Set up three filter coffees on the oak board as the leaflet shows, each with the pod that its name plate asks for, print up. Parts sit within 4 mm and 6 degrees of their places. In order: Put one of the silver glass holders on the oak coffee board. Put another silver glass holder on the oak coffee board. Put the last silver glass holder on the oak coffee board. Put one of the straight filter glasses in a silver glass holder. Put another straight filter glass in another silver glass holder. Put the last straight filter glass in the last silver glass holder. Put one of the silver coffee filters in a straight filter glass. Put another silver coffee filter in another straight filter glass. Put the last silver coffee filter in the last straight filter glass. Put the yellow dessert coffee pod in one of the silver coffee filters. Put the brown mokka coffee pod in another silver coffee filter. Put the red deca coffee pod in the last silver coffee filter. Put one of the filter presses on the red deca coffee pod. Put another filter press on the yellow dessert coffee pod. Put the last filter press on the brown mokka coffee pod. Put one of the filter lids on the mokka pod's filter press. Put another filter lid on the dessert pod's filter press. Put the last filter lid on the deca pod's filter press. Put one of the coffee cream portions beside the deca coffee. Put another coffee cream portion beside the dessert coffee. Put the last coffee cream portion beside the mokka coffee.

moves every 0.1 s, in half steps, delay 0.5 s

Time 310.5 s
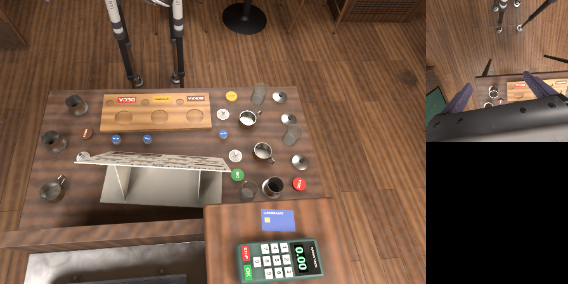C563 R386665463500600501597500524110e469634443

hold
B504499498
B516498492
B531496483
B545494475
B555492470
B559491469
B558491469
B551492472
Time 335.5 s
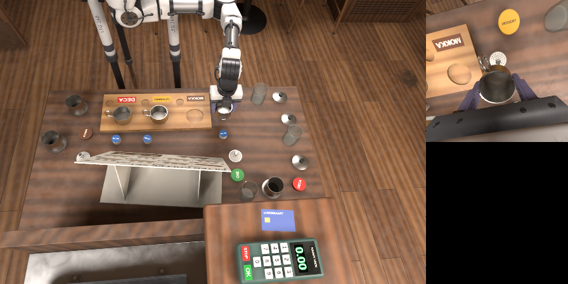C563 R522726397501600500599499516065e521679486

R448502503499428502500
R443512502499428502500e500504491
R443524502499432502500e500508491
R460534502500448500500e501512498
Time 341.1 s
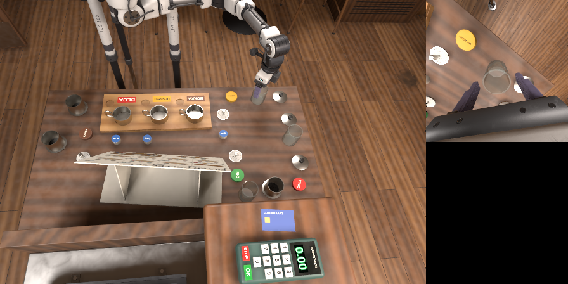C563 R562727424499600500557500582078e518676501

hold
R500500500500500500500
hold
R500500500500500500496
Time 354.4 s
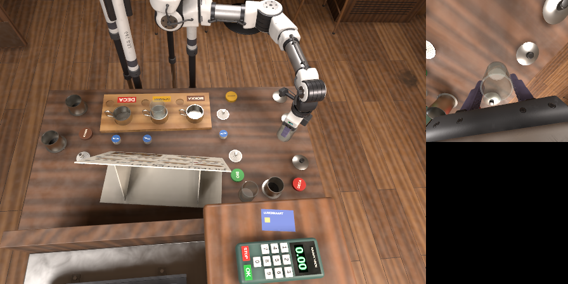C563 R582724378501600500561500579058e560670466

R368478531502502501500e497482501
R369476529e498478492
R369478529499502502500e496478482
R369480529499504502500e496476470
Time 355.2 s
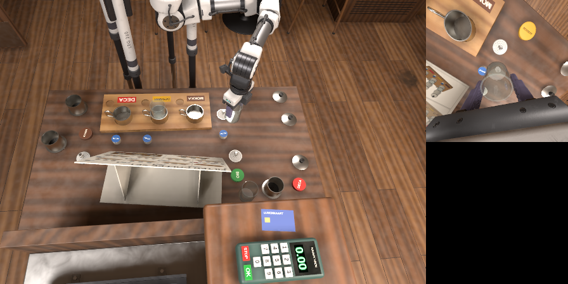C563 R529713391501600500564499577058e559662475

R479518504
hold
R498500499
hold
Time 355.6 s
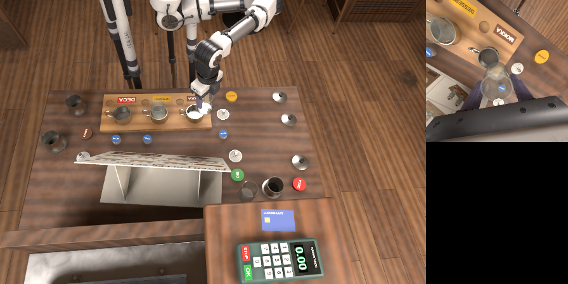C563 R503710397501600500565500576058e558656468

hold
hold
R500510500
R502524501
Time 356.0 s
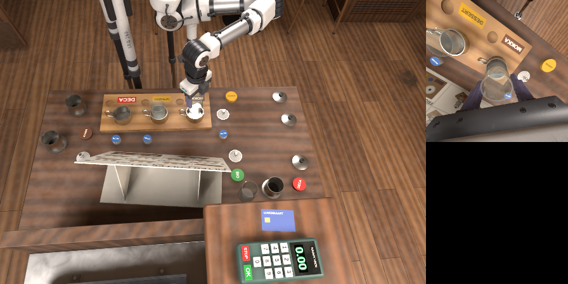C563 R496713398500600500565500576058e558657464

R502534501
R500538500
R500540500
R500538500
R500530500e501506498
R500520500
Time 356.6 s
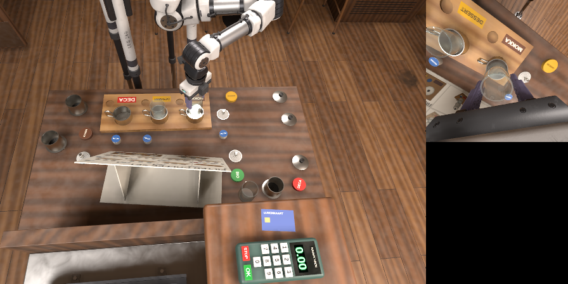C563 R496716398500600500565500576058e558658464

hold
R500502500
hold
hold
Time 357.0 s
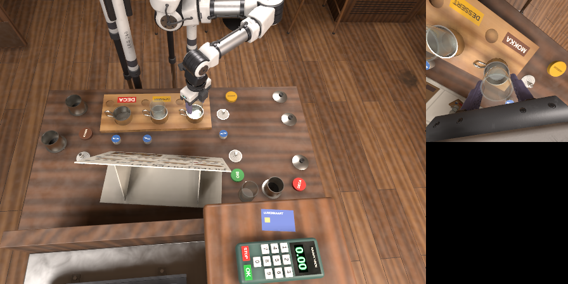C563 R496724398500600500565500576058e559662463

R500500500500500500512
hold
hold
hold
hold
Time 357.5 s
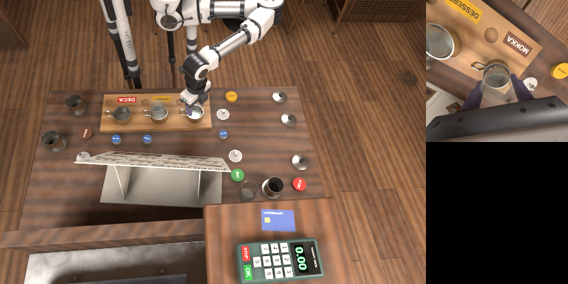C563 R496727398500600500565500576058e559662463

hold
R500486500
R500462500
R507446495
R522448489
R549458475503502499500
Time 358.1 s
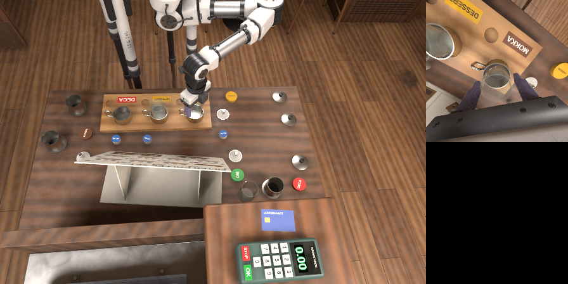C563 R496727398500600500565500576070e559662463

R579472458502504501500
R603482444500504500500e500502512
R615490439500504500500
R613492431498504499510
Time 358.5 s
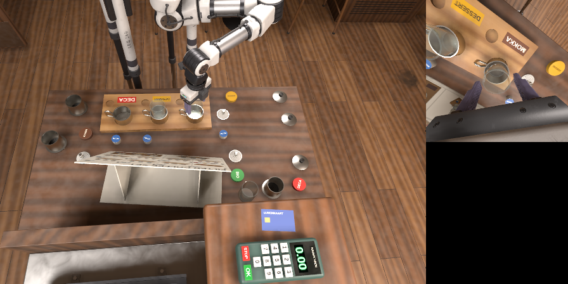C563 R498719397500600499565500576070e559659465

R607494420498506499500
R596494407499506497500e494500441
R581494394499506497500e488496420
R563496381499506497500e481500400
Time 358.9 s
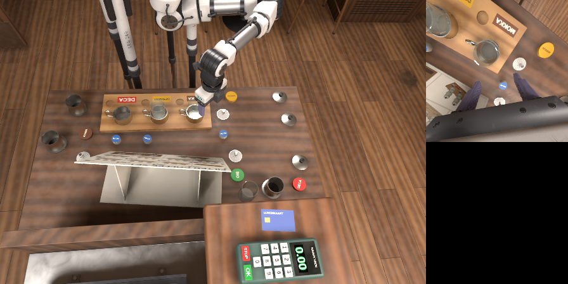C563 R515713388500600500567500574070e559660467

R542496372498506499500e471502385
R523498366498506499500e459502378
R509498363498506499500e446504373
R501502365e432502372
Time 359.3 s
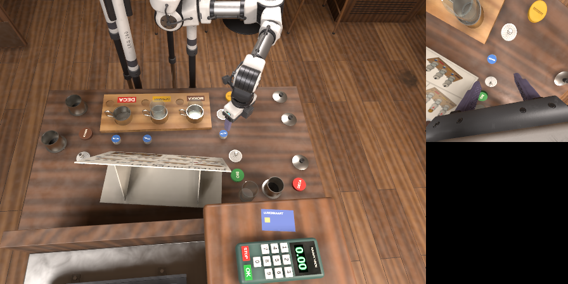C563 R534712374499600500569500572079e559661460

R500508371498504499500
R497516395
R497528432
R499528465
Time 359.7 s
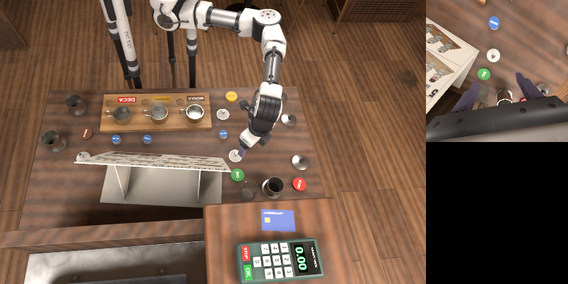C563 R545711345499600501573500569080e550662430

R501516487
hold
hold
hold
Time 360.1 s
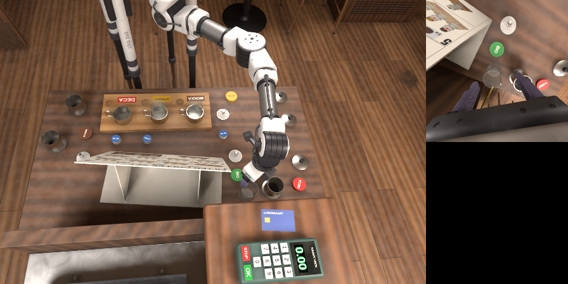C563 R545713323499600501574500567080e538664412

R500512500
R502524501
R503538499
R501546498
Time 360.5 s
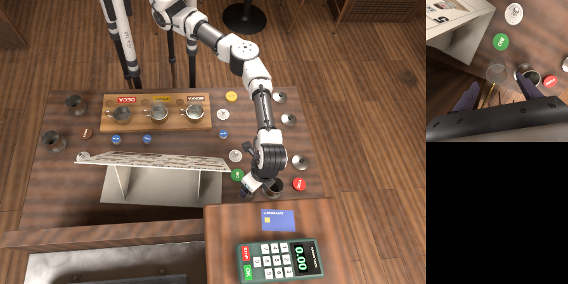C563 R545717319500600500574500567080e534666408

R501548498
R500544500500500500486e503516502
R500534500
R500524500
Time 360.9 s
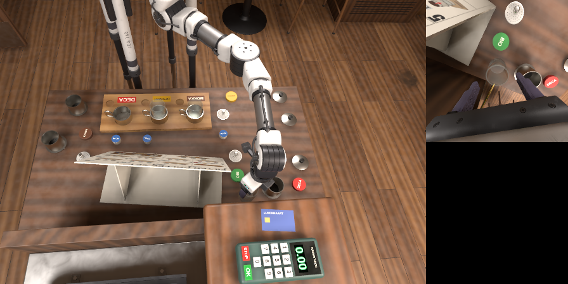C563 R545720319500600500574500567080e535668408

hold
hold
hold
R500500500498500499487
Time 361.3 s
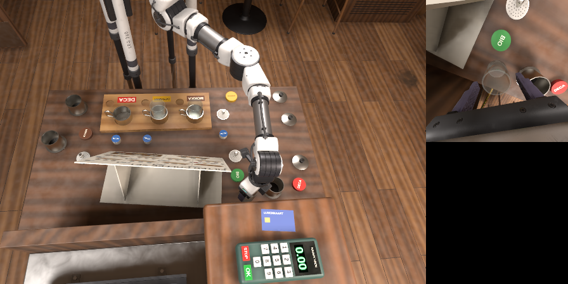C563 R545728319500600500574500567080e535672408

hold
hold
hold
hold
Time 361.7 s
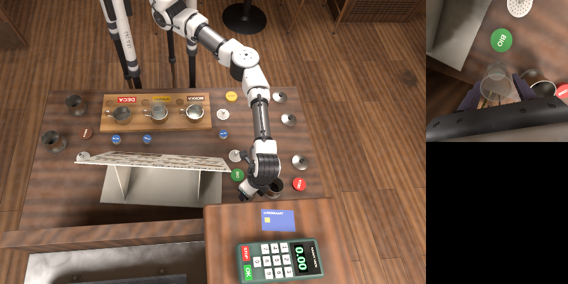C563 R545732319500600500574500567066e536673408

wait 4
R500502500
hold
hold
R500478500
R499450502
R498416512
R494398527e512446519
R493402544e526444540
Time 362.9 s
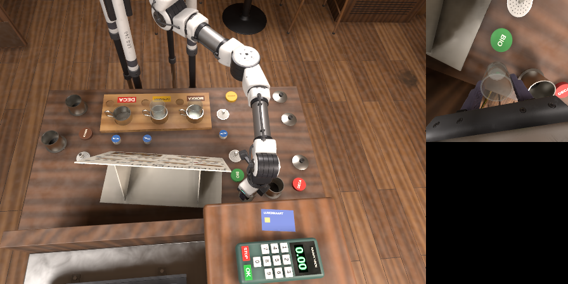C563 R545732319500600500574500567057e536673409

R490422563e538454558
R486450586502500501500e551470580
R480470604e555480593
R464482608e550486598
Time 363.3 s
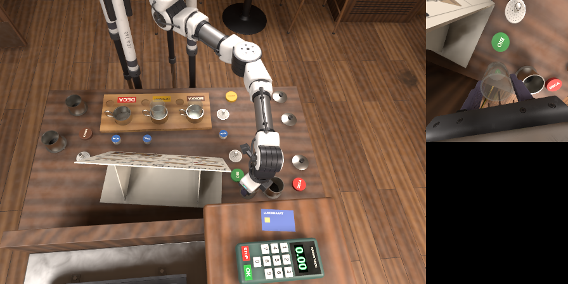C563 R545717321500600499574500567057e537666411

R447488606e539488589
R428490595e528488573
R411492585502500501500e518492554
R395492572e507488532
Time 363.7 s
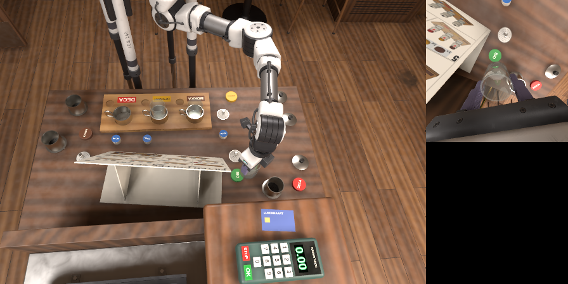C563 R542705338500600499574500567057e547658427

R385492561e499484513
R379492551e494484494
R376492545502502501500e488482477
R372494540e481478464
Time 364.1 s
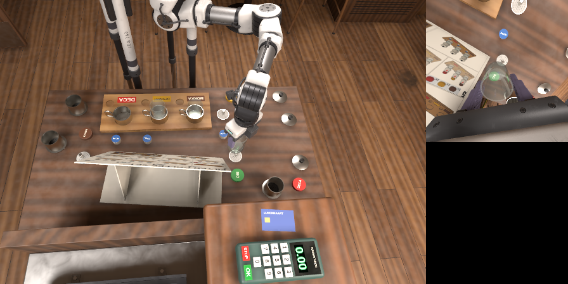C563 R528702358500600499574500567057e554656443

R372494535e475474456
R370494534
R370494534
R370494534
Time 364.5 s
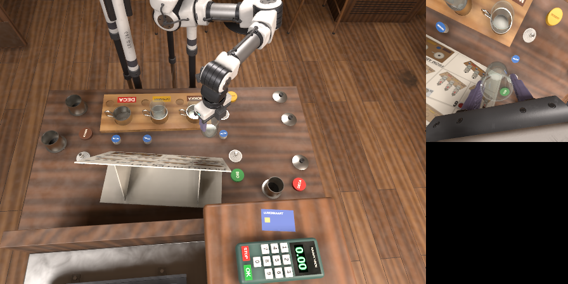C563 R507700368501600500574500567057e553653445

R371496537e452500418
R371498537e444504413
R371504537e434496414
R374508539e423510408
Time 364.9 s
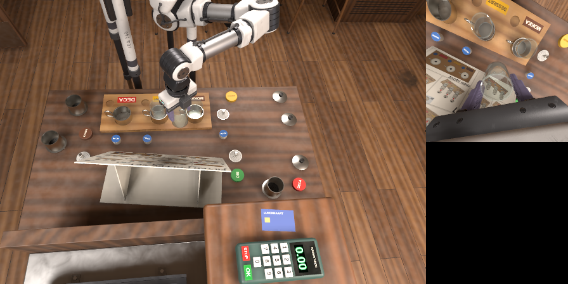C563 R477699376501600500575499567057e546646433

R379518539e419512412
R395538535
R417554529
R451558518
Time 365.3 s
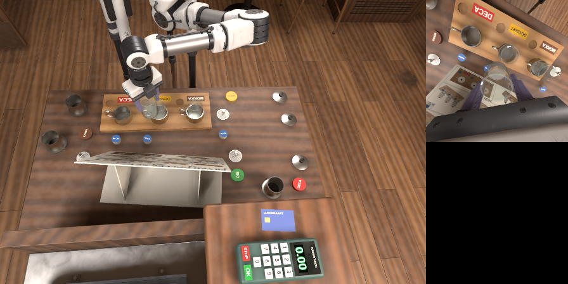C563 R454699383501600500575499567057e538646420

R480552507
R497532501
hold
hold
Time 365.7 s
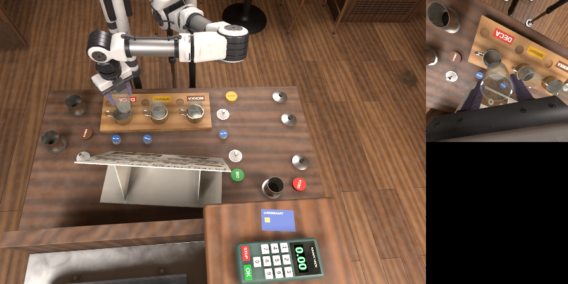C563 R431704391501600500575499567057e522646403

hold
hold
R501512498
R503524499
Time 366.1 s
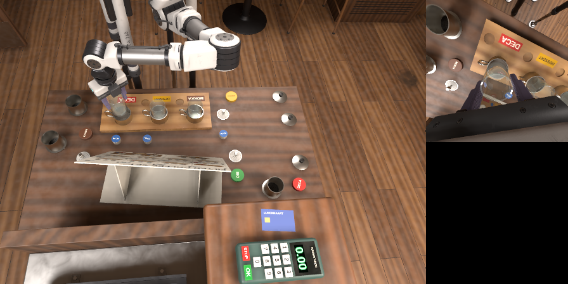C563 R427713392500600501575499567057e516649398

R503534499
R502538501
R500540500
R500538500
R500530500e498508496
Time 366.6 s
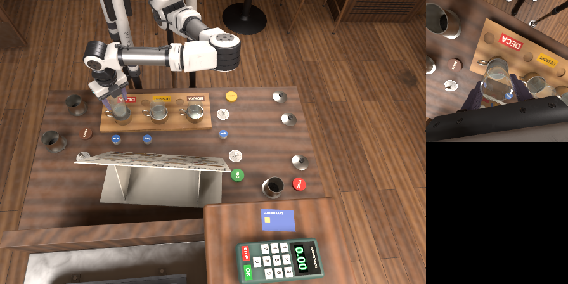C563 R427716392501600500575499567057e516651398

R500522500
R500510500
hold
hold
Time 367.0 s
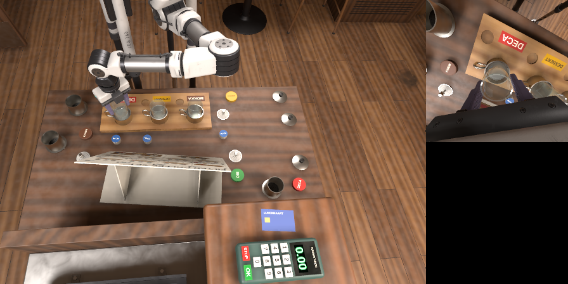C563 R427723392501600500575499566057e516654397

R500502500500500500513
hold
hold
hold
